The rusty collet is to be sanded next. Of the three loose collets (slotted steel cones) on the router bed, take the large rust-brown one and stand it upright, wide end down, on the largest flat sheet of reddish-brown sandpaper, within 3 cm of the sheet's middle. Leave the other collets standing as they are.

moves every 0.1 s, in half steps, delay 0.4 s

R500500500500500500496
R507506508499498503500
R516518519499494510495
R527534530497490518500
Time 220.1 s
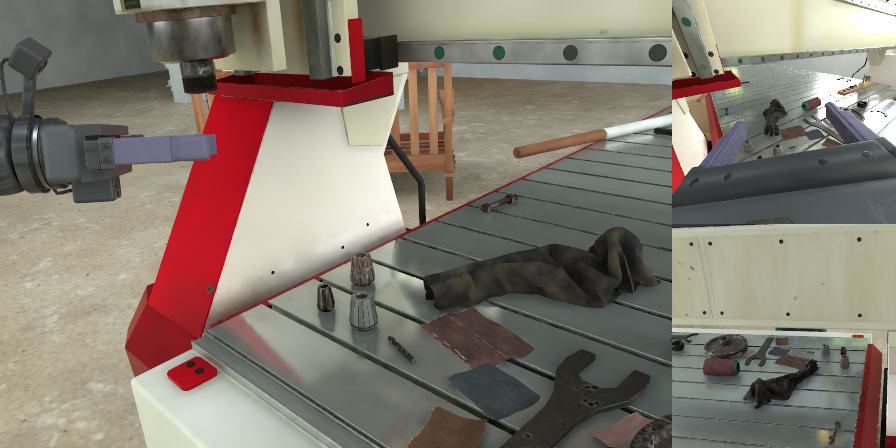C522 R467532382598507517518480404110e405463327

R537548543496486525496
R540554548495482531500
R539554546493480532496
R534552542493480532500
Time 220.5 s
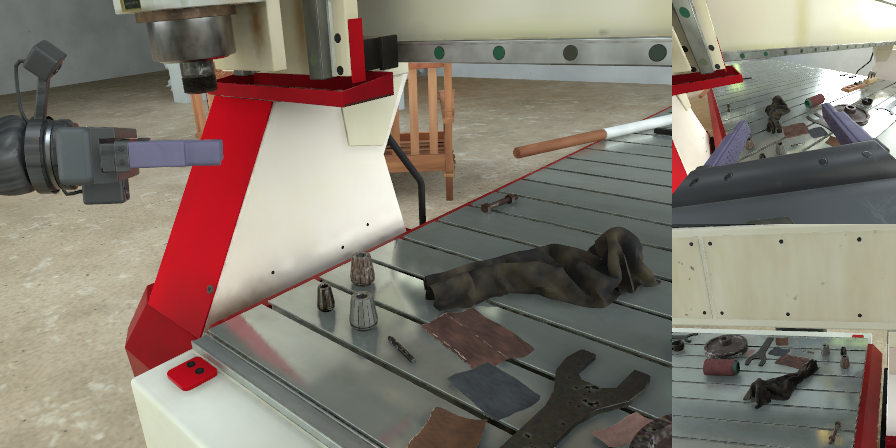C522 R470535385597512519521481404101e406463328

R532552542496480533495
R532552542496480533500
R531552540494480534496
R531554540494480534500
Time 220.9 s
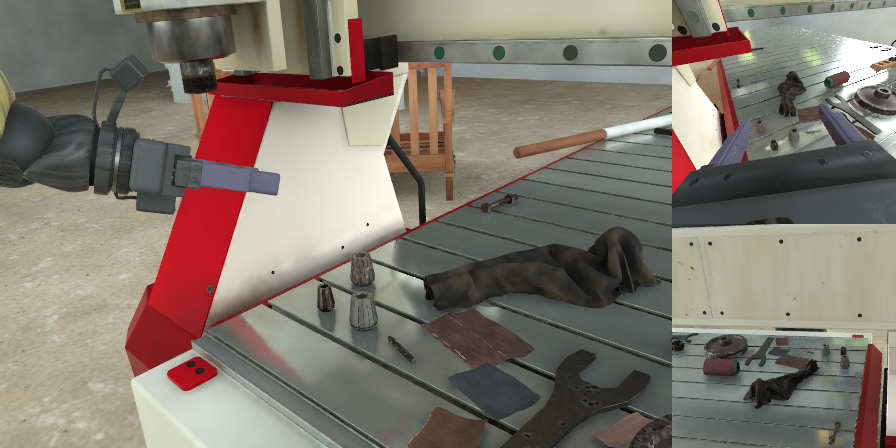C522 R478546395589534530537483409093e416462331

R532556542494480534495
R533560543494482529500
R534558542496484525496
R530548535497490518500
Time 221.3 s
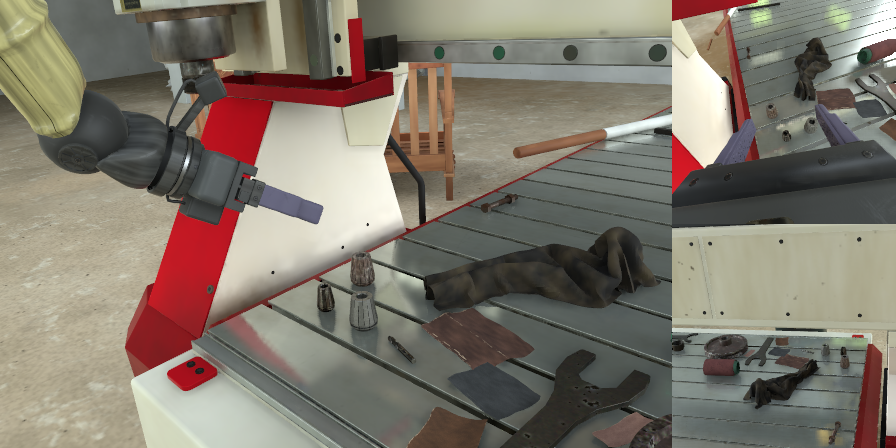C522 R485558404574555540553490416084e429462334

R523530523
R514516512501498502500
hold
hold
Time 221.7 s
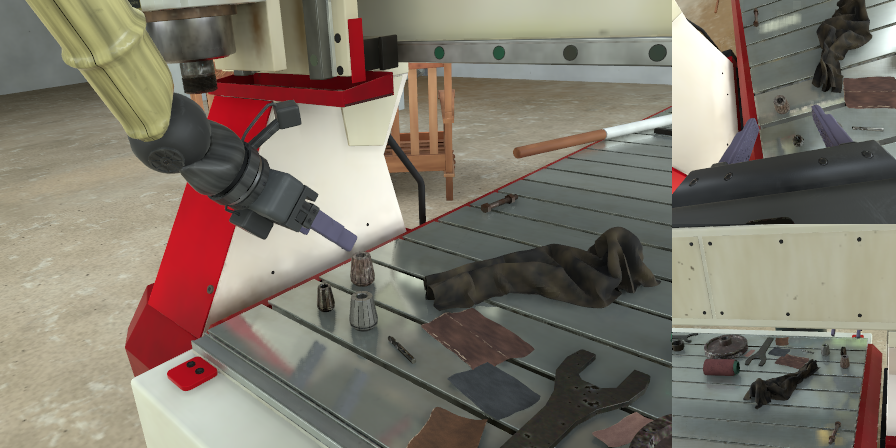C522 R492570412556570545563499423075e443468337

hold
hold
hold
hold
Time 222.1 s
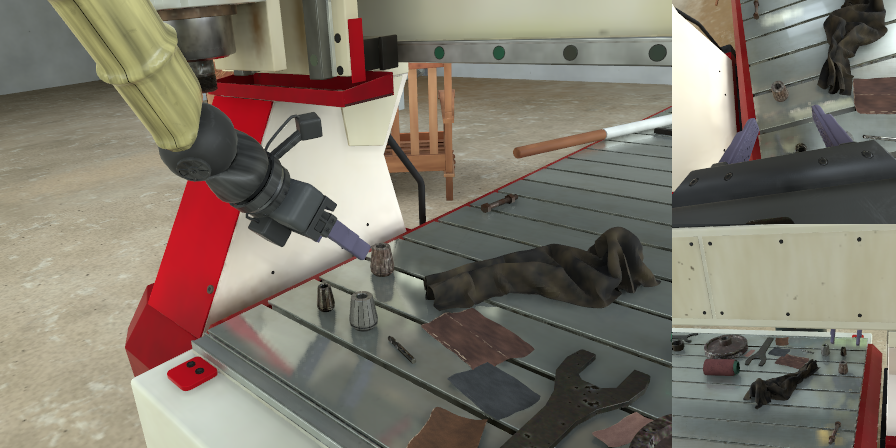C522 R494574415554571546564500424075e447472338

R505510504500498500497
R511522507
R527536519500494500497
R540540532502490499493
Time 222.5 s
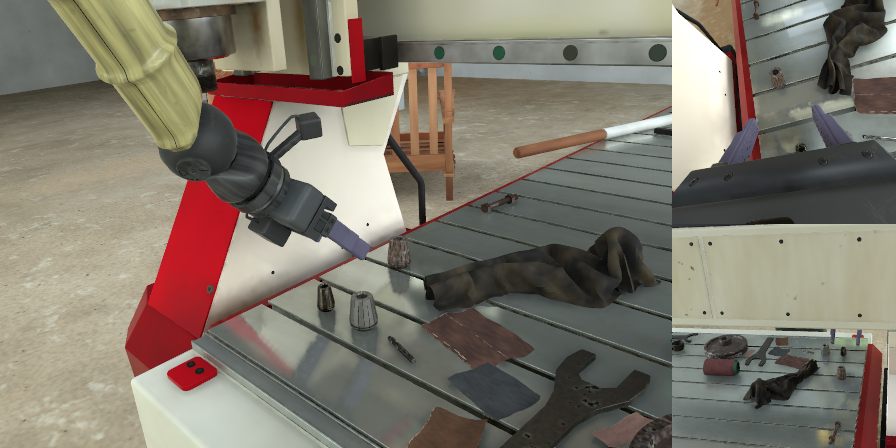C522 R494574415554571546564500424075e447472338

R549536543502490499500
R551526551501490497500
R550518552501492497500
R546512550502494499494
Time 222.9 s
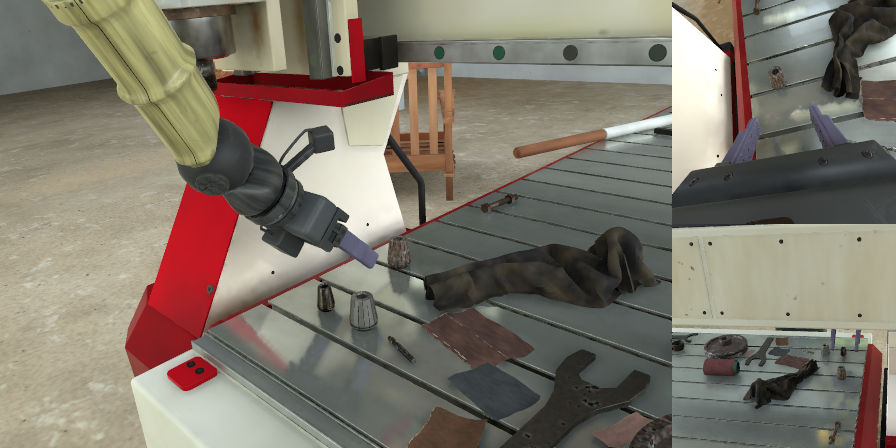C522 R498579418553571547567500426065e449477340

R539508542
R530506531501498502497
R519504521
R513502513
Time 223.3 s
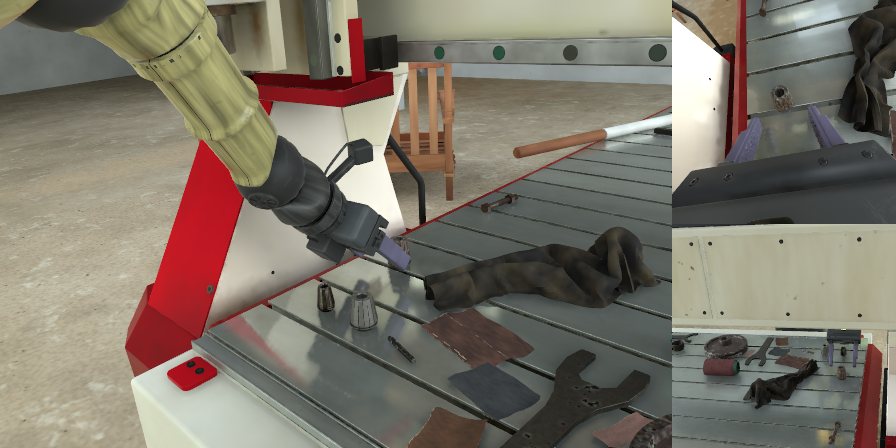C522 R509585428551570551571499430059e459490342

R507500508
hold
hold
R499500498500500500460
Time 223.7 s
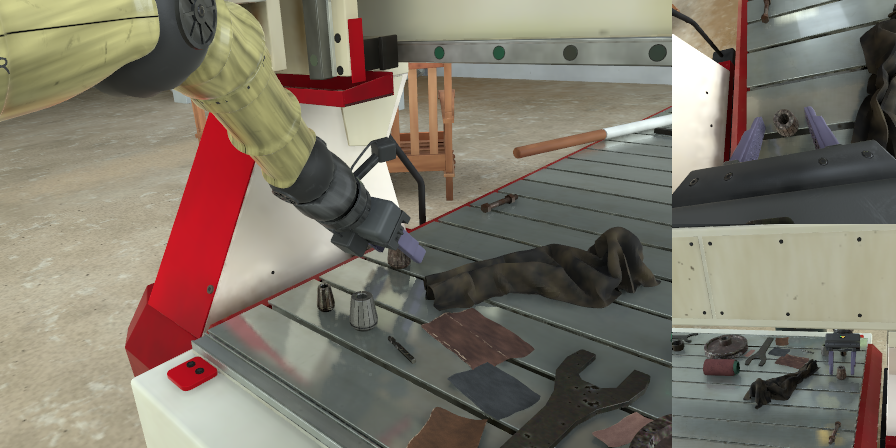C522 R515586434550570551572500431056e468501340

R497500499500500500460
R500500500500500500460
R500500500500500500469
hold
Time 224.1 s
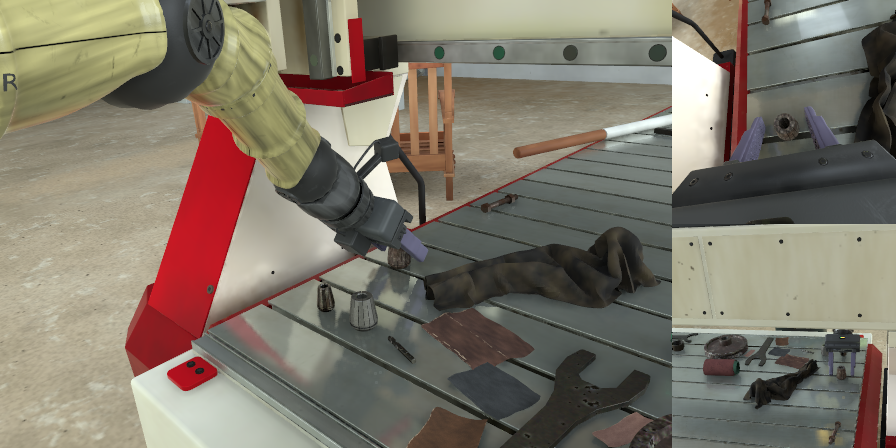C522 R515586435550570552572500431056e469503340

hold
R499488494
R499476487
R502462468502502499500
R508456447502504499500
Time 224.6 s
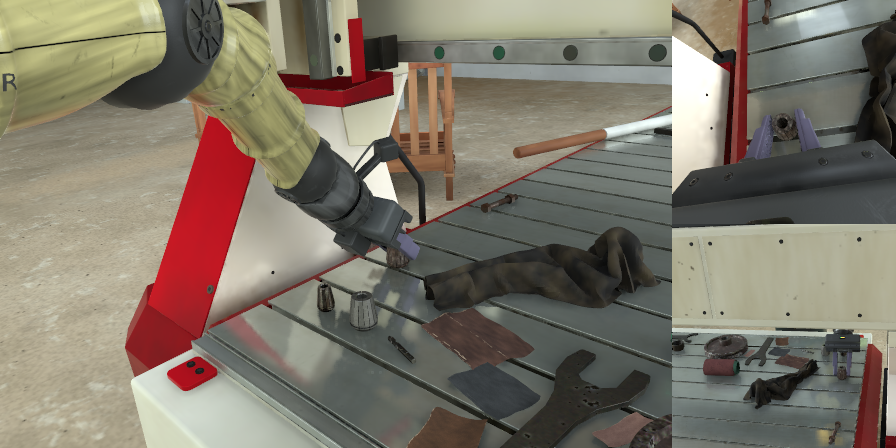C522 R515586435550570552572500431030e469503340

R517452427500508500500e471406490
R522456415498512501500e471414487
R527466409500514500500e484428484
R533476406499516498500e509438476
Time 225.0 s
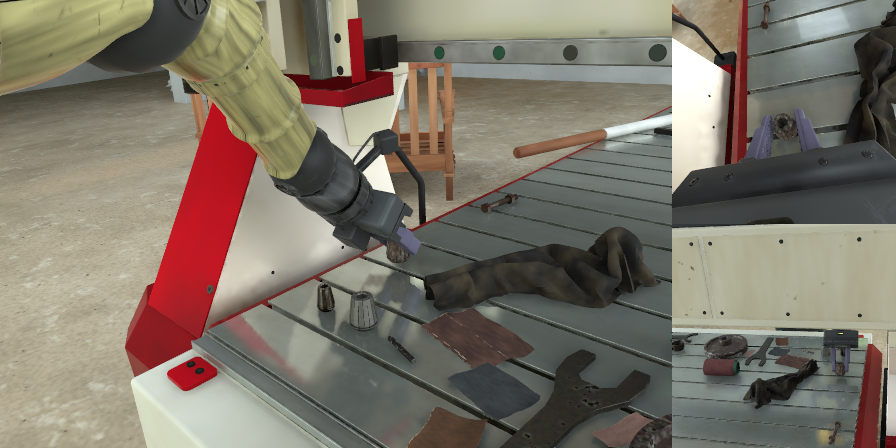C522 R515583432550569552572500430030e467495340

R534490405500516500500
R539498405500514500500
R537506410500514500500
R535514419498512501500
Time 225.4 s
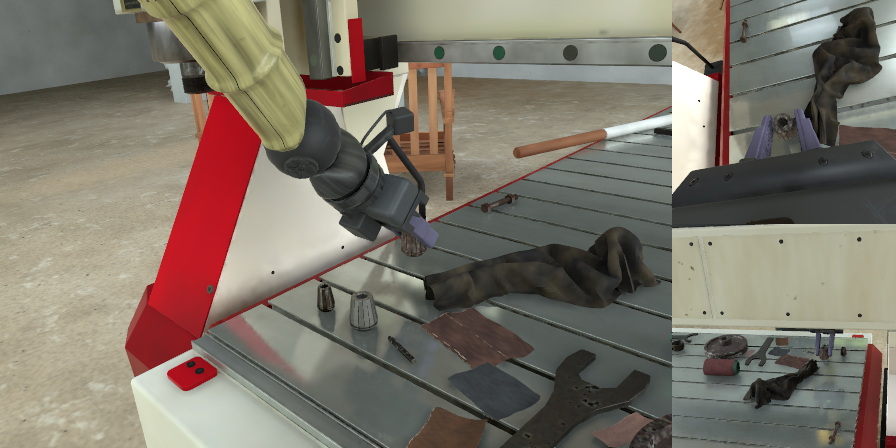C522 R520574415554569548567500425030e461477337

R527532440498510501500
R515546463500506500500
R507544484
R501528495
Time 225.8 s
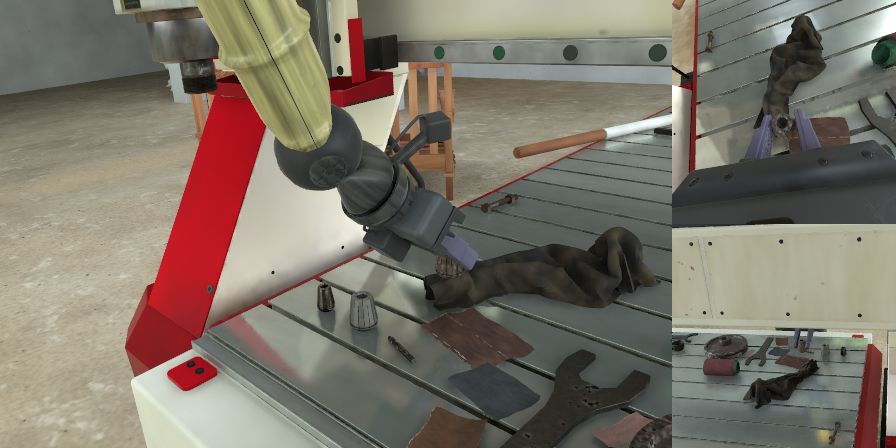C522 R528573395559569542558500419030e471467331

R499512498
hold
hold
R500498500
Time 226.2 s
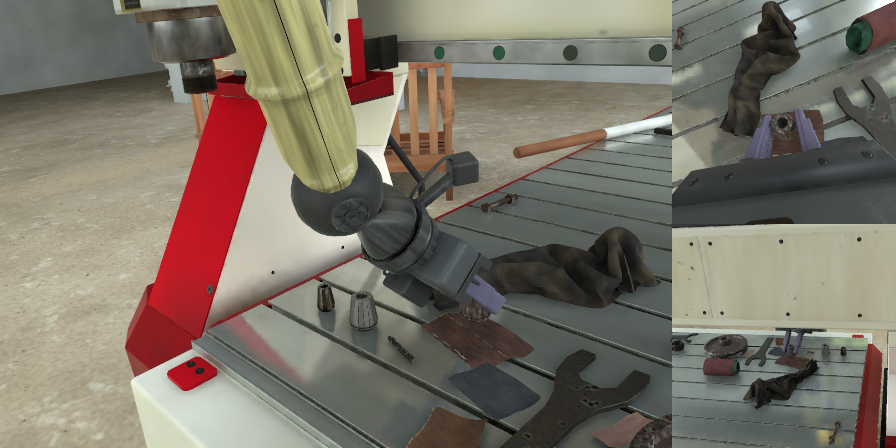C522 R532581386560570539554500416030e478471329

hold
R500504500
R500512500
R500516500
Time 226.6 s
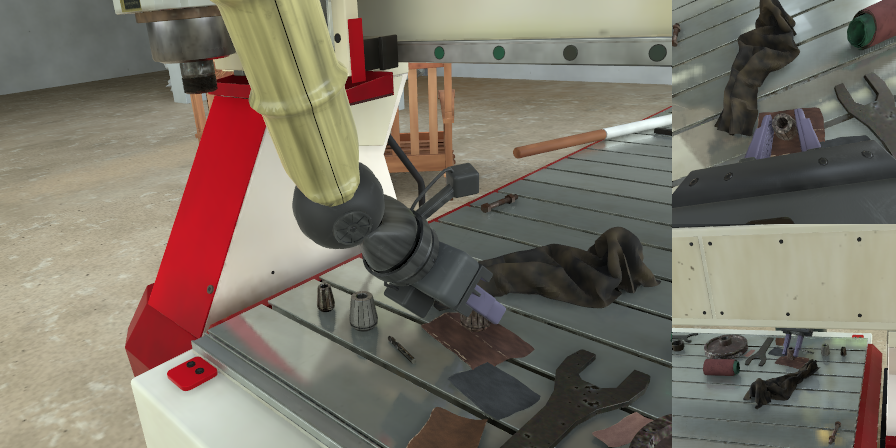C522 R532583386560570539554500416030e478472330

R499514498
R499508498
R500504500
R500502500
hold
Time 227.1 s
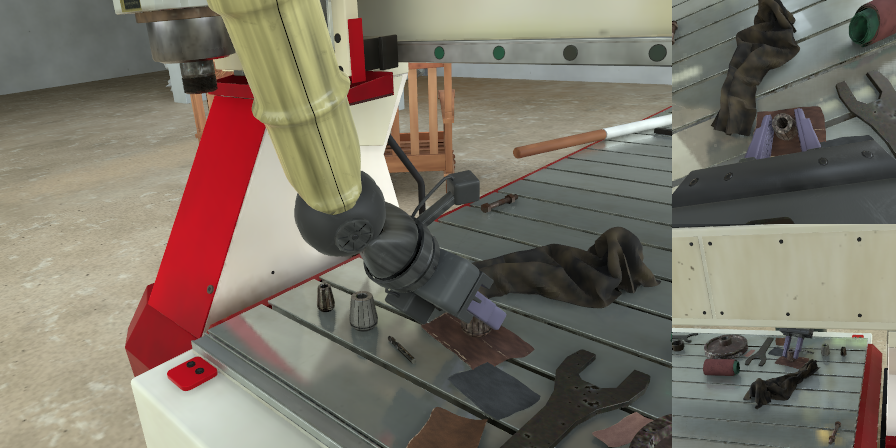C522 R532585386560570539554500416030e479474330

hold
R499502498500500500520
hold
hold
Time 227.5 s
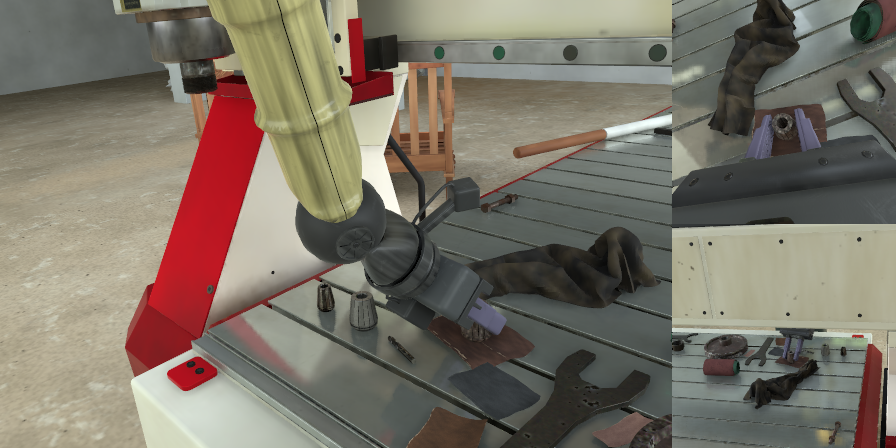C522 R532586386561569539554500416030e479475330

R500500500
R497492499
R493480497
R485456490500500500513
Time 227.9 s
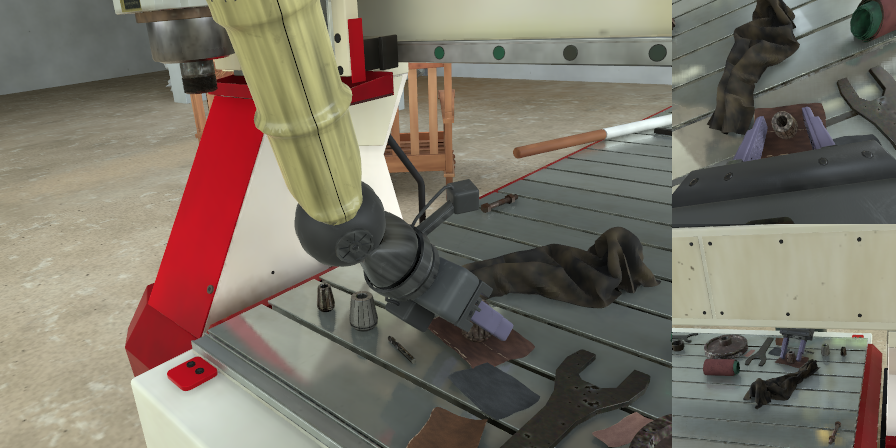C522 R532587386560569539554500416050e479476330

R475432482
R466418478500500500514
R462414476
R466428478498502501514
R476452484
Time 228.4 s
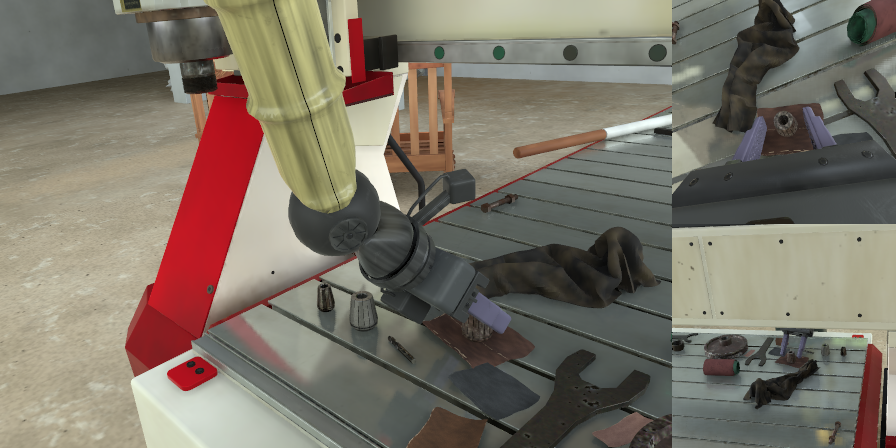C522 R530582385560569539554500416062e478471329

R488474491
hold
R500496500
hold
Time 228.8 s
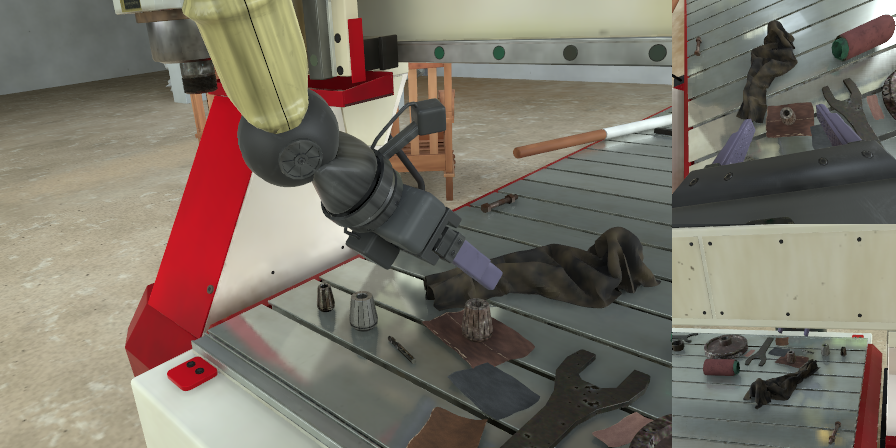C522 R523565380560569539554500416090e471455323

hold
hold
hold
hold
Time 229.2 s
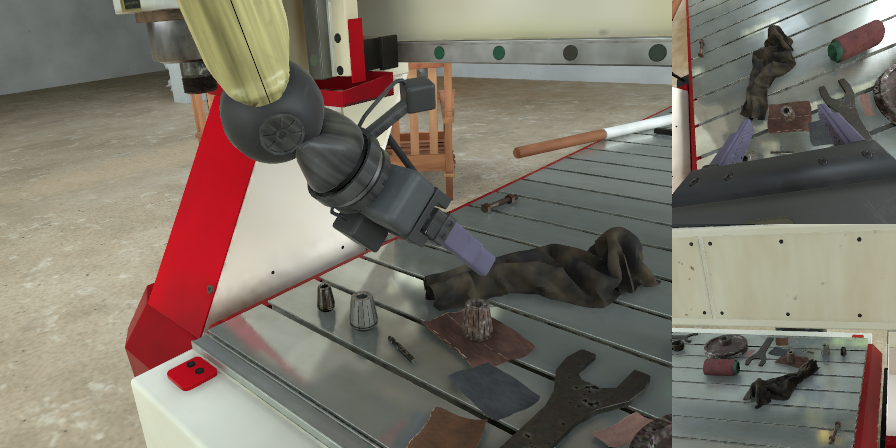C522 R521562379560570538554500416090e469452322

hold
hold
hold
hold
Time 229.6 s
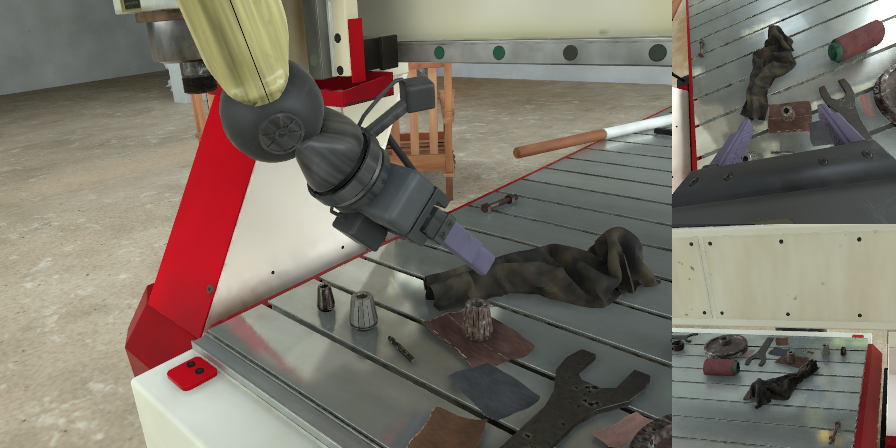C522 R521562379560570538554500416090e469451322

hold
hold
hold
hold
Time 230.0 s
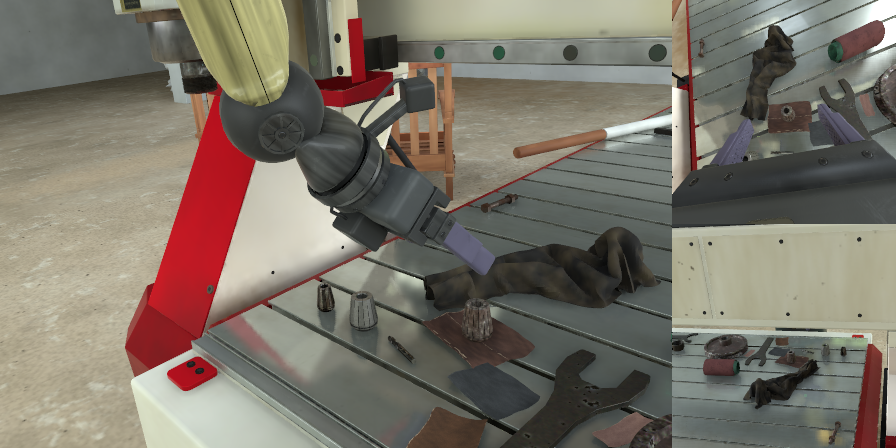C522 R521562379560570538554500416090e469452322

done
